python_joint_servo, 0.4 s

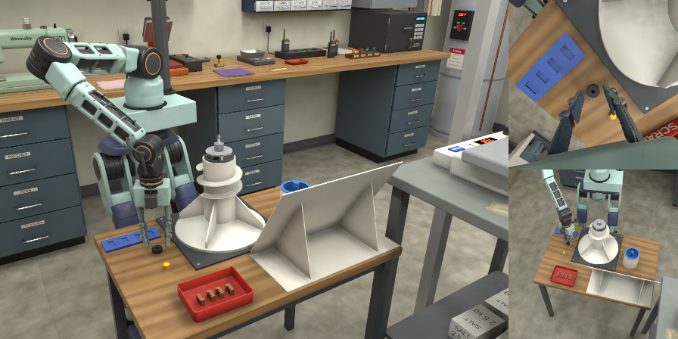R joints 71 77 54 114 -92 52 -108, 408 -179 36, 0 0 -100, 54 84 0, 46. Torso joints 404. Base. Camera 1421 -655 737, -71 58 -40, 63 77 1
arm.servo_j([1.237, 1.345, 0.942, 1.983, -1.602, 0.909, -1.885])
arm.gripper.move(0.046)
torso.move(0.404)
base.move(0.000, 0.000, 0.000)

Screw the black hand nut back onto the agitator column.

arm.servo_j([1.219, 1.376, 0.905, 1.959, -1.636, 0.885, -1.872])
